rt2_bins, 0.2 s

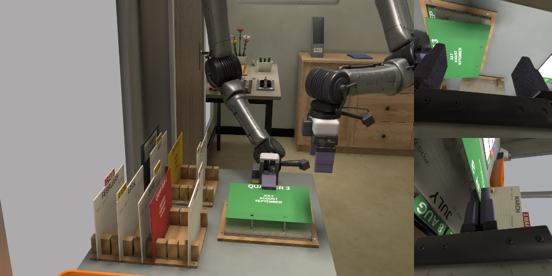R 357 -41 83, 98 -3 -19, 19 0 98, 1. L 472 69 216, 0 0 -100, 100 -3 0, 94. Camera 1449 -102 593, -94 -9 -32, -10 100 0

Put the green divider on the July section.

0 128 127 121 128 128 128 254 128 128 128 128 128 128 0
